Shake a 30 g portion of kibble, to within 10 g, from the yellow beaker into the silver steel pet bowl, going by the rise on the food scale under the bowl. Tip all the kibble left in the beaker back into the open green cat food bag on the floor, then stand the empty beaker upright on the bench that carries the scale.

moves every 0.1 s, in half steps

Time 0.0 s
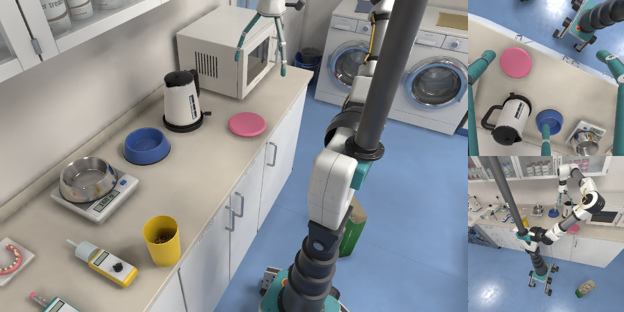C544 R527626496500600500444500417175t500404700i583548700m417548700e613574505

R500498497
B499501504
B495504513
B489508526
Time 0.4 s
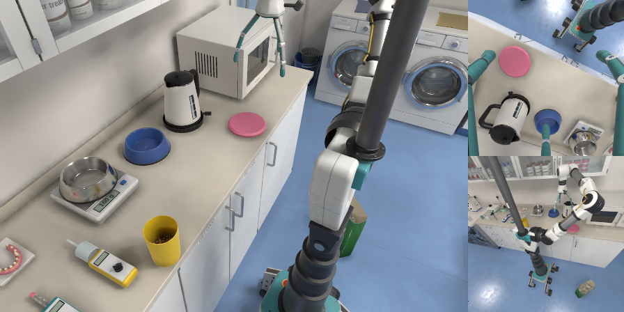C544 R525627494500600500446500416175t500404700i583548700m417548700e611574505

B483513540
B479517552
B475519562
B471521570
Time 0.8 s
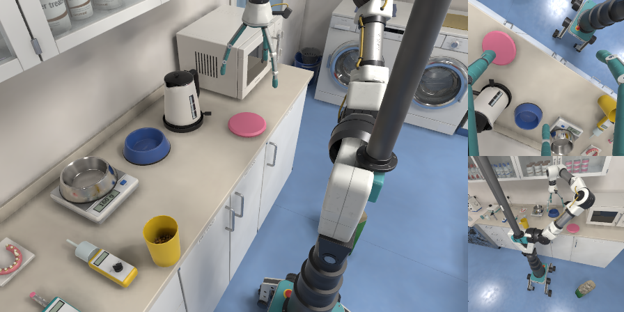C544 R516626477500600500458500409175t500404700i583548700m417548700e599573499

B468522576
B467523579
B467523581
R503498500 B467523580
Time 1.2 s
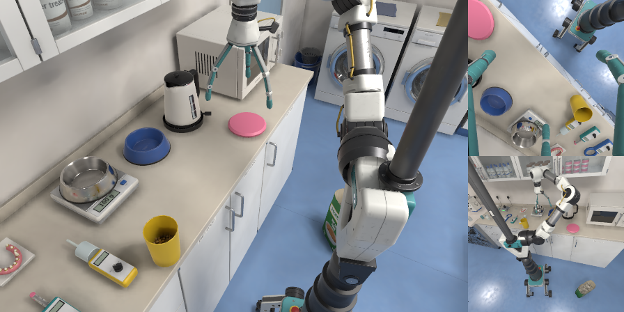C544 R504626443500600500482500402175t500404700i583548700m417548700e582574487

B469522576
B471520569
B475518560
B480515550
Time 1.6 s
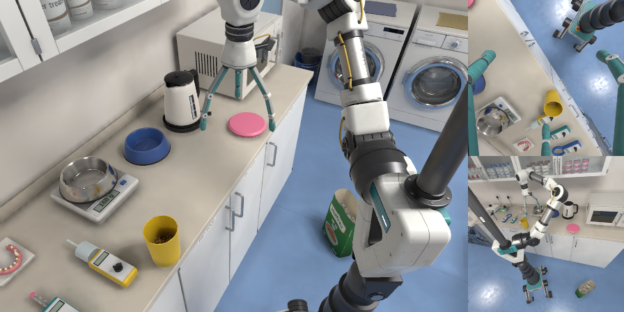C544 R502626417500600500501500400175t500404700i583548700m417548700e569574475

B485512538
B490508525
B495504512
hold
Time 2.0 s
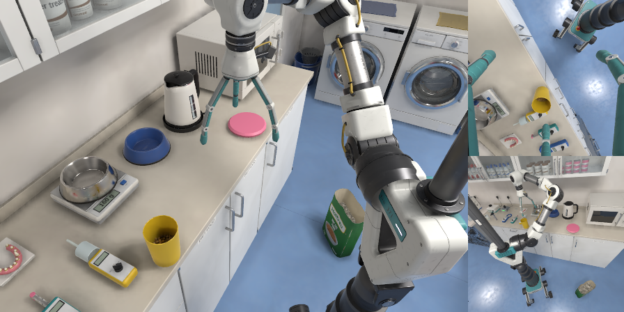C544 R502626408500600500507500400175t500404700i583548700m417548700e565574469

hold
hold
hold
hold
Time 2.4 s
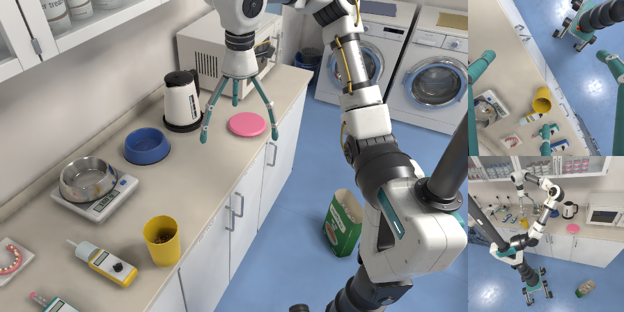C544 R502626409500600500507500400175t500404700i583548700m417548700e565574469

hold
hold
hold
hold
Rt500492497i497498499m503498499
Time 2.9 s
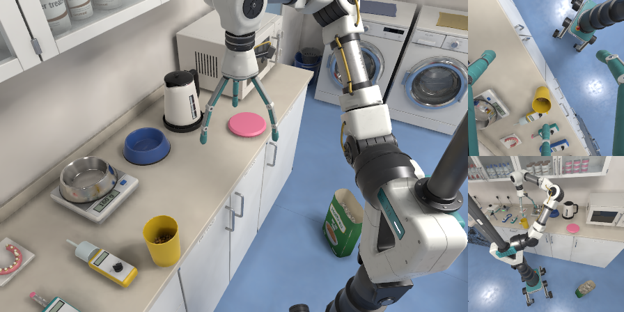C544 R502626408500600500507500400175t500403699i583548700m417548700e565574468

Rt500485494i492495502m508495502
Ri479488506m521488506
Ri479488505m521488505
Ri482490503m518490503
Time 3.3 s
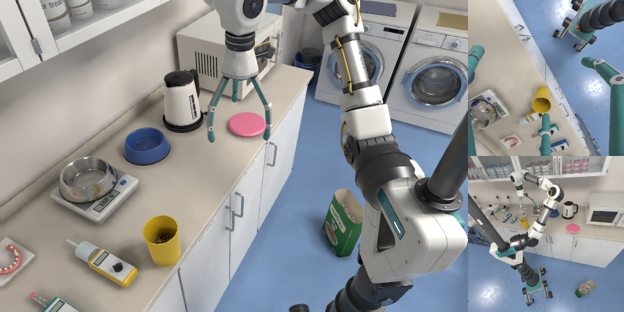C544 R502626408500600500507500400154t500389694i561535705m439535705e565574468

Ri488493501m512493501
Ri490494500m510494500
Ri492496499m508496499
Ri494497498m506497498
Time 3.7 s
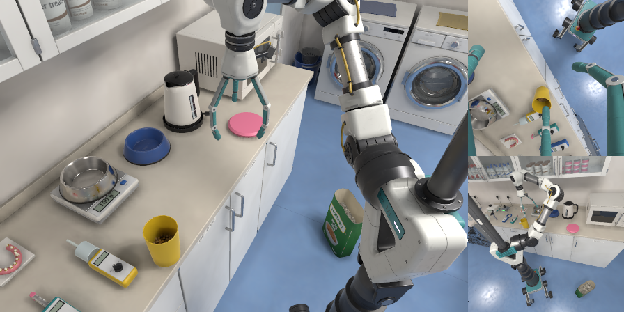C544 R502626408500600500507500400135t500389694i548528704m452528704e565574468

Ri494497498m506497498
Ri494496498m506496498
Ri493496498m507496498
Ri493496498m507496498
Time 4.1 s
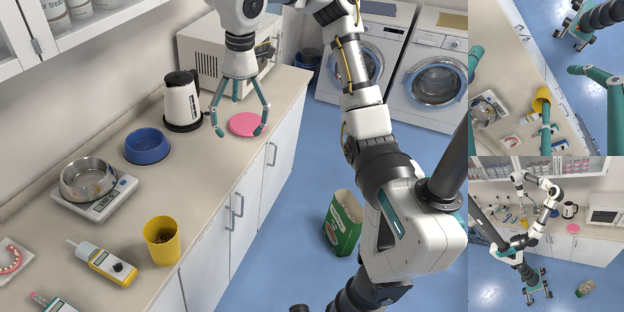C544 R502626408500600500507500400124t500389694i540523702m460523702e565574468

Ri494497498m506497498
Ri497498498m503498498
hold
R505496494
hold
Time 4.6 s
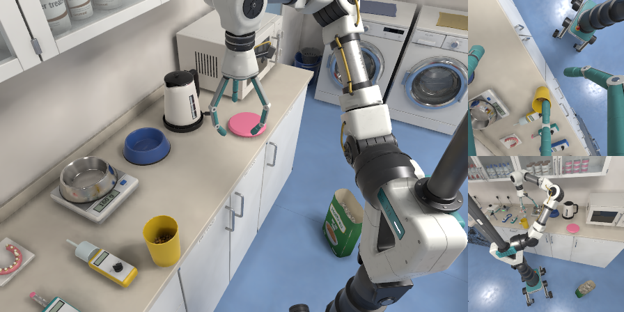C544 R502626408500600500507500400115t500389694i535520699m465520699e565574468

hold
hold
hold
R494494502486506498500
R486492505470512497500
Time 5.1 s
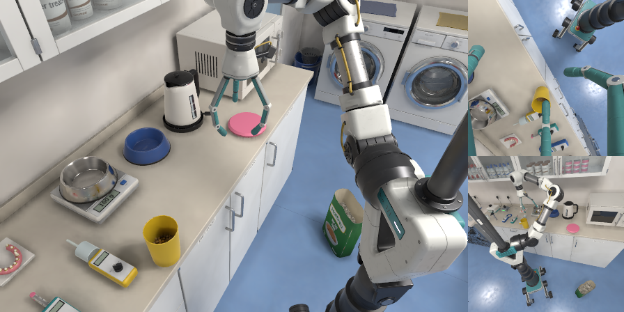C544 R502626408500600499506499400115t500389694i535520699m465520699e565574468

R478492511459518495500
R475494514454520495500
R474494512454520495500
R470494507454520495500
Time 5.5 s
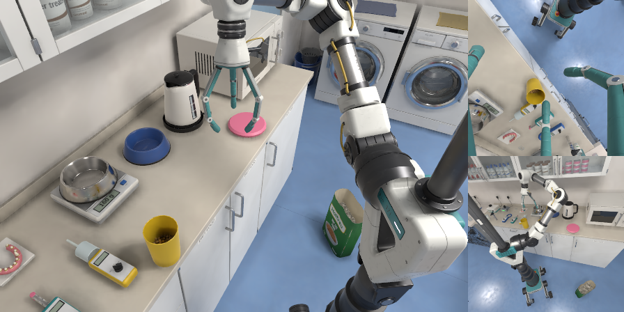C544 R499625408502598478497479402115t500389694i535520699m465520699e565582477

R469496505454520495500
R468500507454522495500e498578554
R465502506454522495500e498582554
R463504507454522495500
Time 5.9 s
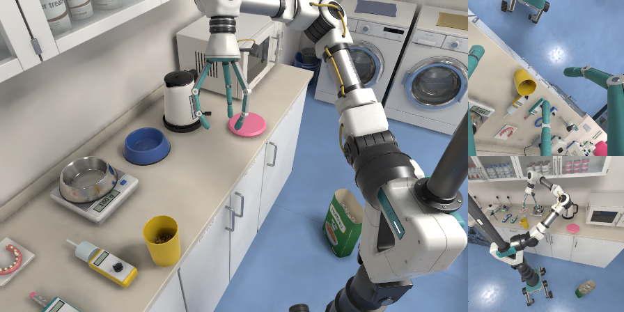C544 R492624408501587451484452414115t500389694i535520699m465520699e564593485

R460506507454522495500
R461508504455522493500
R458510504455524493500
R456512505457524492500
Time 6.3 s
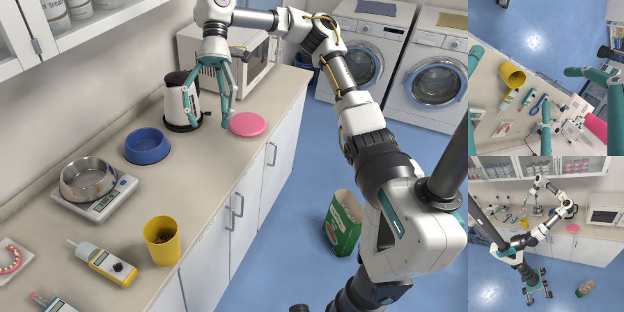C544 R485625408496572431472433431115t500389694i535520699m465520699e565605491

R455516506456526491500
R455520506456526491500
R455524506457526489500
R453528507457526489500
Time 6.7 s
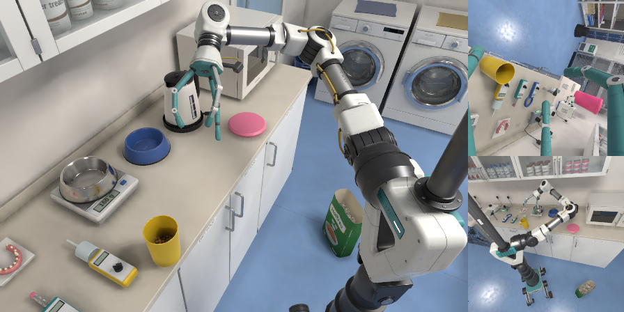C544 R477627408489554416460421454115t500389694i535520699m465520699e566616496

R452530506459528488500
R452534506460530487500
R453538507461530484500
R456544508462530483500
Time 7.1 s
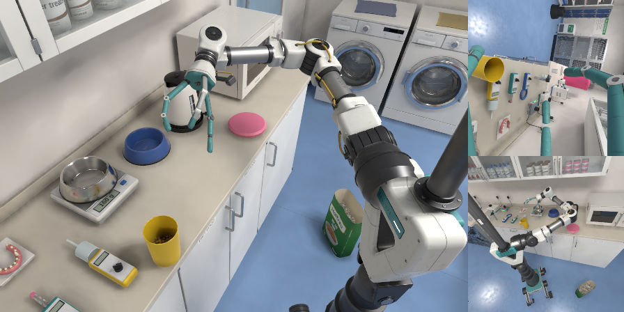C544 R468631409479535409448417480115t500389694i535520699m465520699e568627499

R456548508463530480500
R458554507464530479500
R459558505466530478500
R462564506468532477500
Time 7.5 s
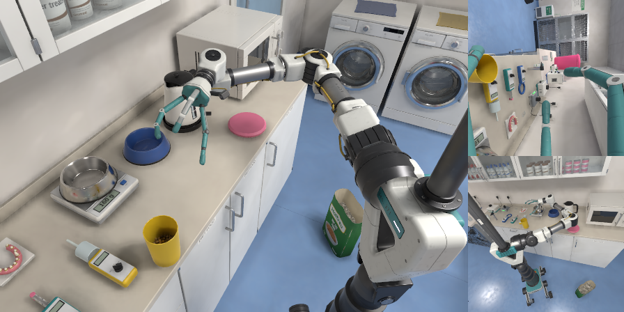C544 R461637410469521408439421502115t500389694i535520699m465520699e570636501

R465570503469532475500
R468574504468532474500
R474582502471532472500
R477586500473530470500
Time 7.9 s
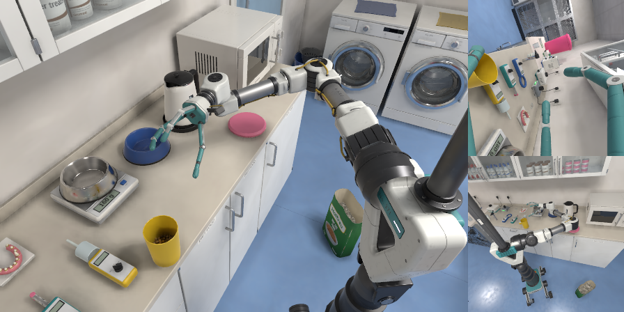C544 R453650412453510412430435530115t500389694i535520699m465520699e574644502

R485590496475530469500
R488594494475530466500
R496600491477530465500
R502604489478528464500e523532500
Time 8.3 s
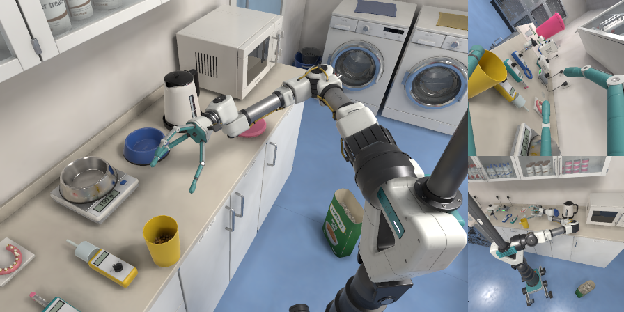C544 R450665412441507420427454550115t500389694i535520699m465520699e577650502

R510608483481528462500
R517612480482526459500
R527614472483524458500
R535614469485524456500
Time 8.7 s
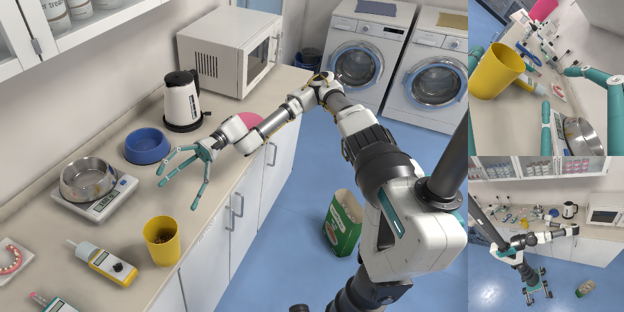C544 R451680410433512427427473563115t500389694i535520699m465520699e581658502

R544614465487522455500
R549608461488520457500
R540576470492514469500
R523542480
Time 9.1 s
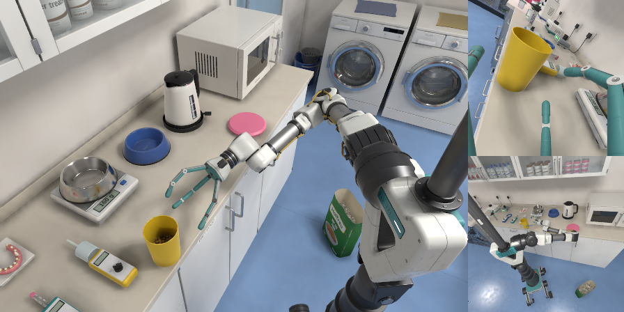C544 R458701405428524435432498573115t500389694i535520699m465520699e588672499

R508512491500502493500
R502502496
hold
hold
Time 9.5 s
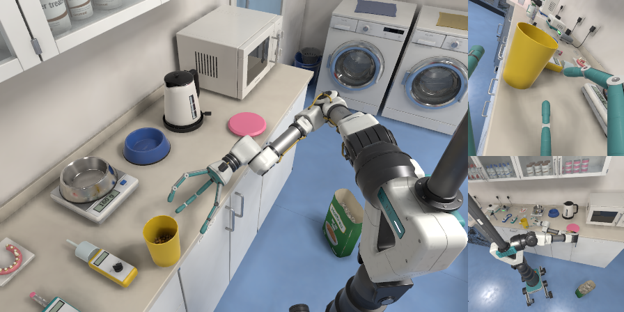C544 R459703405429526435433500574115t500389694i535520699m465520699e588673498

R488500477
R472504456
R458508437e448580467
R442516426e434596455
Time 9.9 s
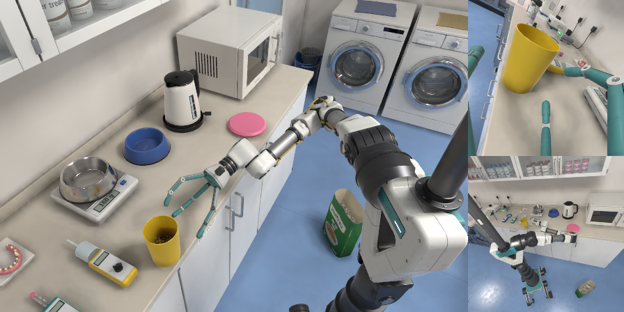C544 R455704400428526435433500574115t500389694i535520699m465520699e584680496

R432522419e423600443
R432524419
R439522421
R452518429
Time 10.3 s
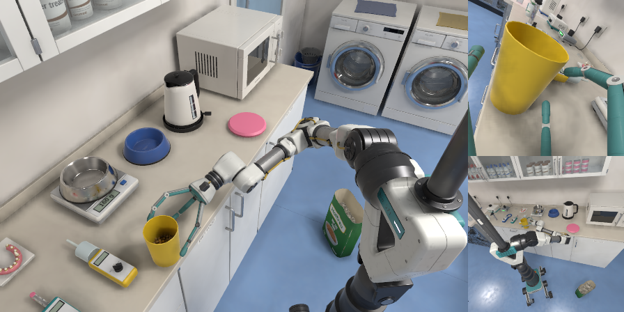C544 R444708388428526435433500574115t500389694i535520699m465520699e571696486

R465514436
R472512446
R479510456
R487504470
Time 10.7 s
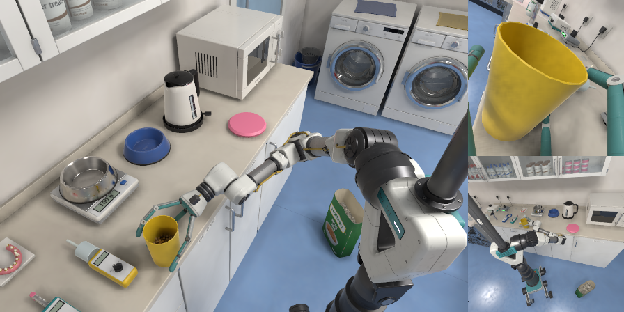C544 R439710379429526435433500574115t500389694i535520699m465520699e564705477

hold
R500498493
hold
hold
hold
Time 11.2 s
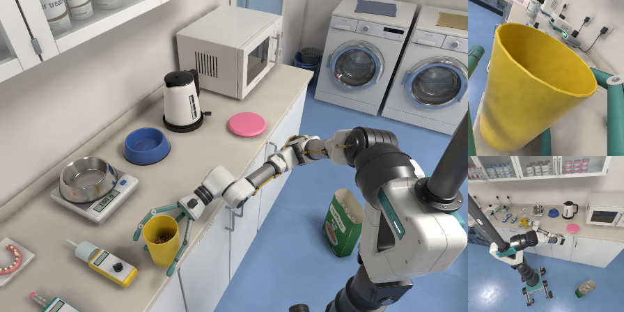C544 R438711377429526435433500574115t500389694i535520699m465520699e563706475

Rt500509504i490494500m510494500
Rt500510503i489494501m511494501
Rt500517506i489494501m511494501
Rt500516505i489494500m511494500
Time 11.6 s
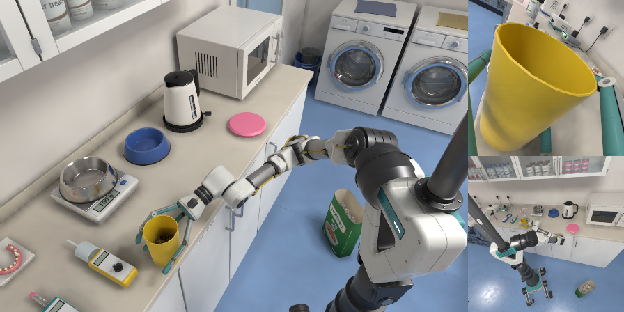C544 R438711377429526435433500574086t500405700i523514700m477513700e563706475

Rt500516504i489493500m512493499
Rt500511502i489493500m512493499
Rt500509500i490493499m512493498
Rt500509500i489492498m512493498
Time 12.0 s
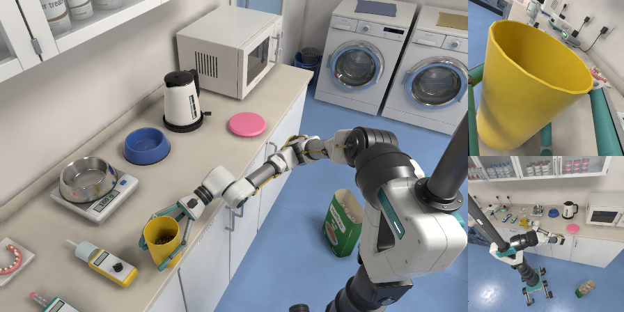C544 R438711377429526435433500574056t500419702i510506700m492506699e563706475

Rt500511500i490492497m512491497
Rt500516501i494494497m511490497
Rt500521502i500496498m511488496
Rt500522502i504498498m511486495
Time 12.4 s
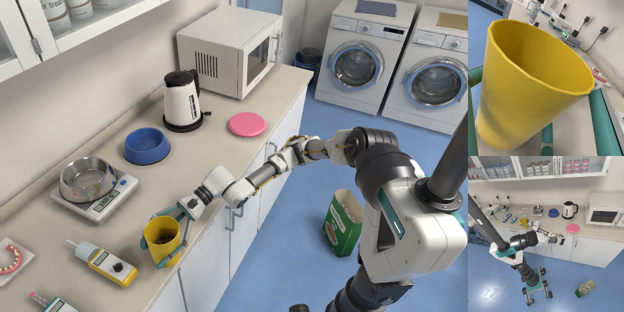C544 R438711377429526435433500574046t500428701i508506699m498506699e563706475

Rt500522502i507499499m510483493
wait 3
R502494499
hold
hold
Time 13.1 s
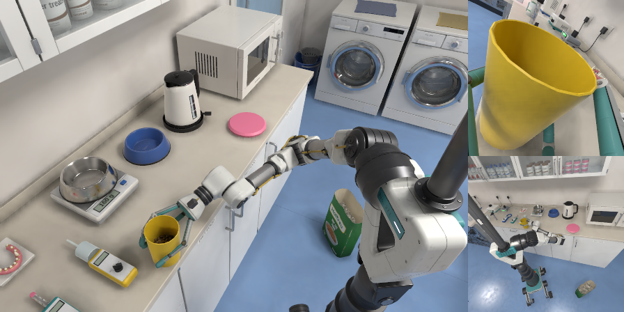C544 R437711377428526435433500574048t500431701i513507698m500507698e563706475

hold
hold
R500468500
R496438505
R492402509
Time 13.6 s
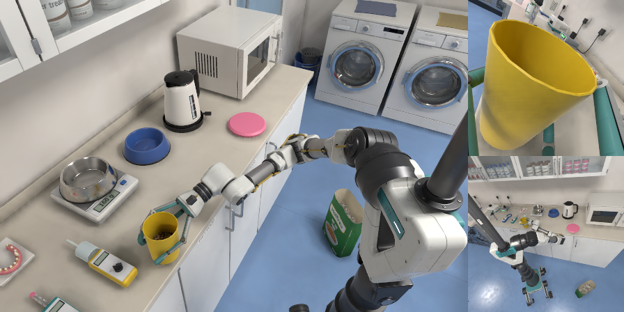C544 R437706378428526435433500574048t500431701i513507698m500507698e562705476

R488380511e459432538
R480368520503500500500
R470366530504500502500
R455376546508502504500
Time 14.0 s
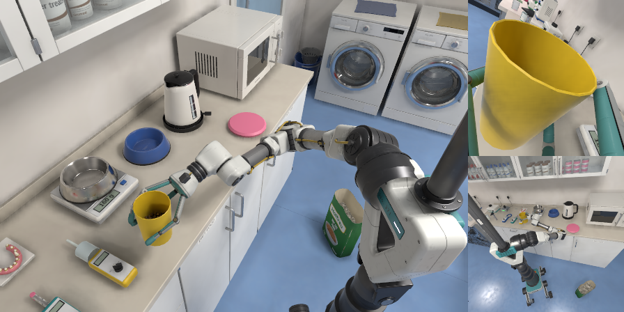C544 R433686381428526436433498574048t500431701i513507698m500507698e555695481

R441390559509502506500
R427412572513504508500
R417430582517504510500
R410450590520506513500
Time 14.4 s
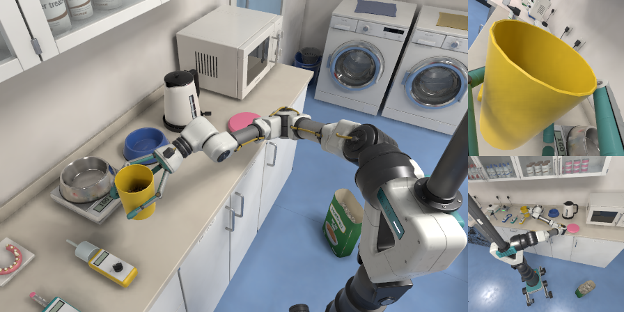C544 R421673393426527439435490575048t500431701i513507698m500507698e548682485

R408460594520506513500
R406472595521506514500
R403476594521506514500
R403482594521506514500
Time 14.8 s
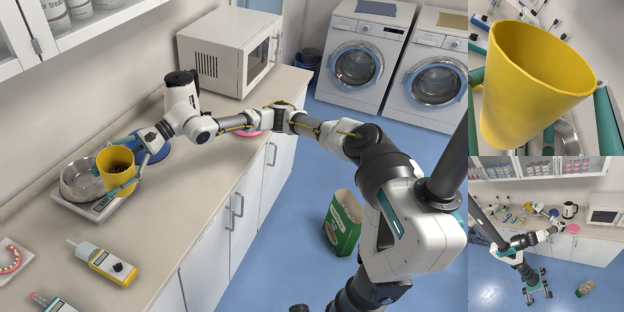C544 R404669409422528444438476575048t500431701i513507698m500507698e542676485

R403486594521506514500
R404490596521506514500
R403492594522508516500
R403494594522508516500
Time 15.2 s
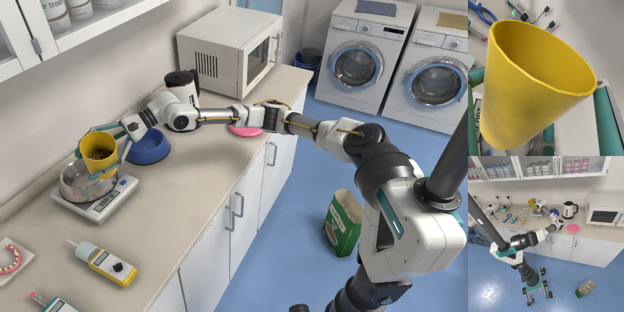C544 R388668425418526450443463573048t500431701i513507698m500507698e535673482

R403494594523508518500
R403496594526506518500
R405496593527506520500
R405498593531506522500
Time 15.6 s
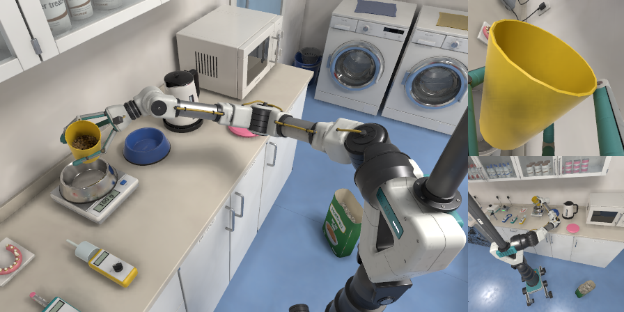C544 R371667441414524455450448569048t500431701i513507698m500507698e526671475

R408500591532506523500
R418504581536506525500
R430506567538506527500
R449512545540504527500
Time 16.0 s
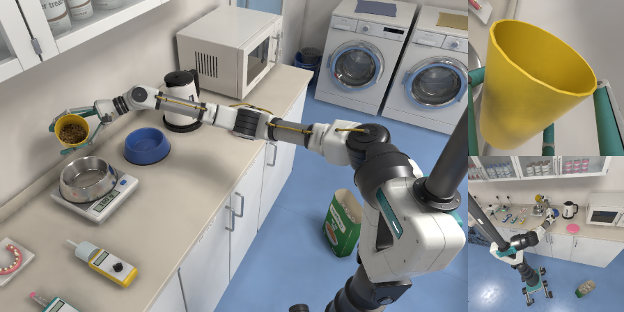C544 R357668455410519462461429558048t500431701i513507698m500507698e514666463

R469514528543504528500
R486518511543502528500
R498518501543502528500
R505520494542502526500
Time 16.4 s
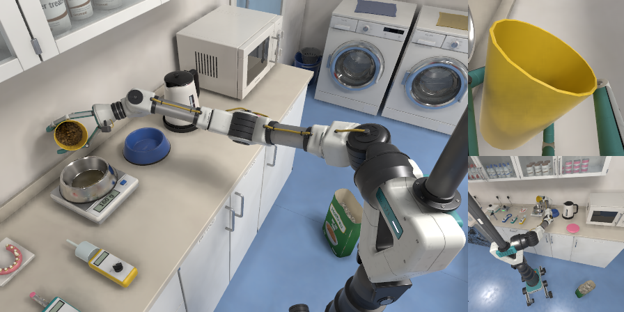C544 R353672458407512466474412540048t500431701i513507698m500507698e510667458

R510518490541502525500i497499503
R511510492530502517500i493498502e508522501
Ri492496502e503508500
R509496496i492493499m508485495
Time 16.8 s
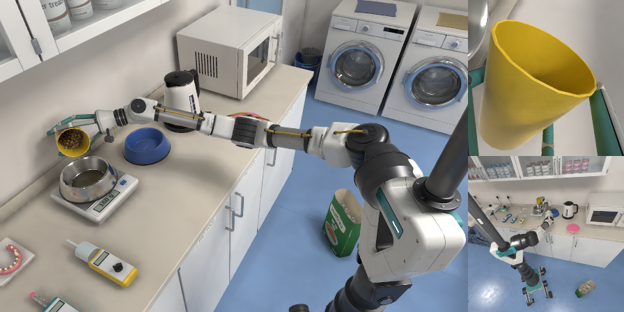C544 R353674458406509468483405526047t500431701i509510702m498506698e513672459

R506494495501500502500i495490497
Ri500489496
R506494495
hold
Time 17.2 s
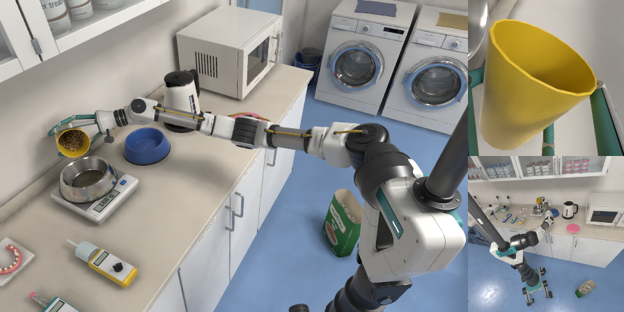C544 R353674457406508468483405526046t500431701i510507700m499507698e513672459

hold
hold
hold
hold
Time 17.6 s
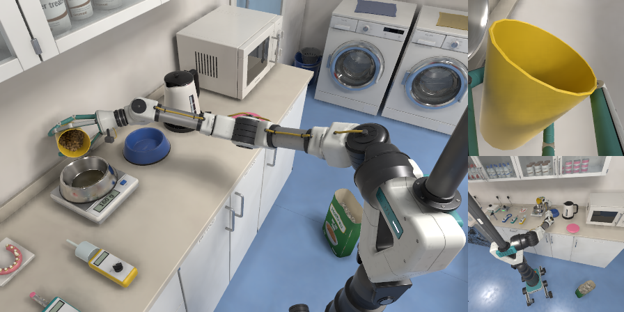C544 R353674457406508468483405526046t500431701i510506699m500507698e513672459

hold
hold
hold
hold
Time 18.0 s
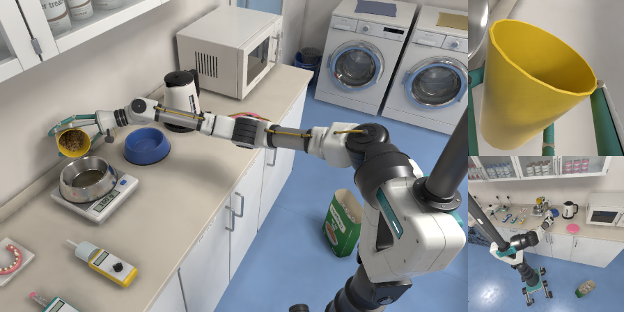C544 R353674457406508468483405526046t500431701i510506699m500507698e513672459

hold
hold
hold
hold
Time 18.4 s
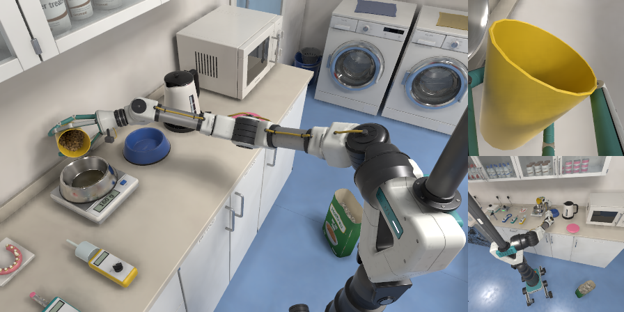C544 R353674457406508468483405526046t500431701i510506699m500507698e513672459

hold
hold
hold
hold
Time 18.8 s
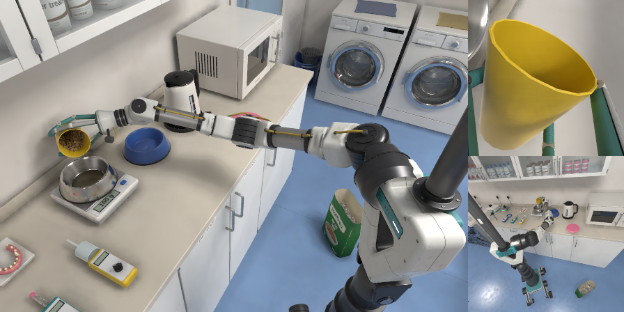C544 R353674457406508468483405526046t500431701i510506699m500507698e513672459

hold
hold
hold
hold
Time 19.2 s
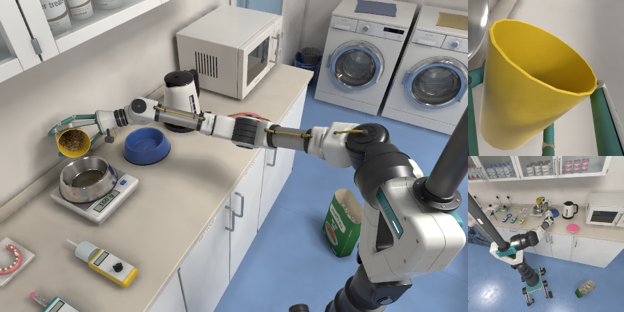C544 R353674457406508468483405526046t500431701i510506699m500507698e513672459

hold
hold
hold
hold
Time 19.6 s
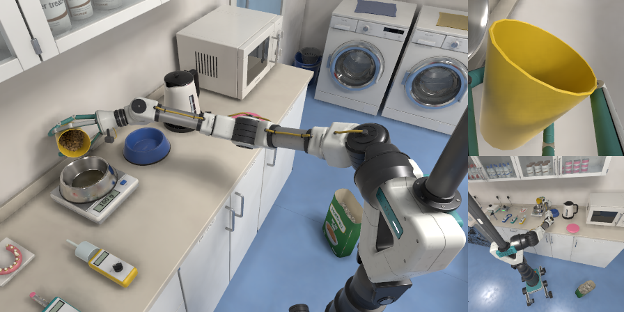C544 R353674457406508468483405526046t500431701i510506699m500507698e513672459

hold
hold
hold
hold
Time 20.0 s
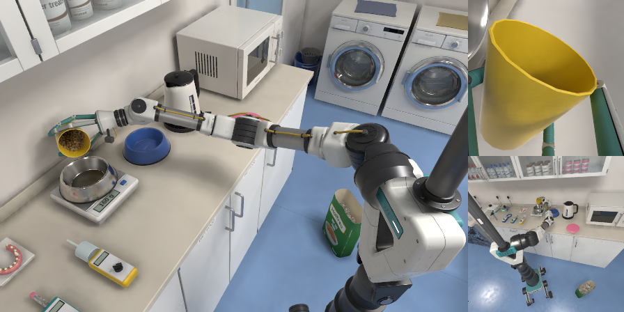C544 R353674457406508468483405526046t500431701i510506699m500507698e513672459

hold
hold
R512492489516500508500
R517490482528500517500
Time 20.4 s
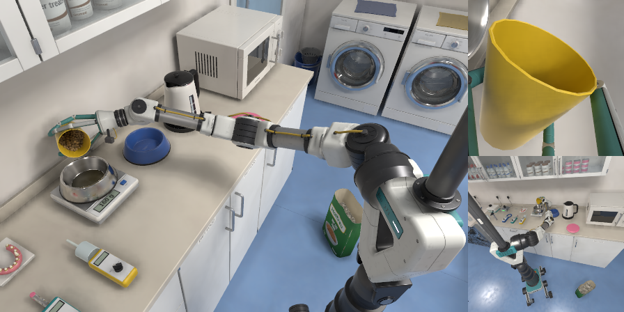C544 R353674457405507468485404523046t500431701i510506699m500507698e513672459

R519490476538500524500
R522490473539500526500
R527490462532500519500e525528516
R529490461521500512500e527520522
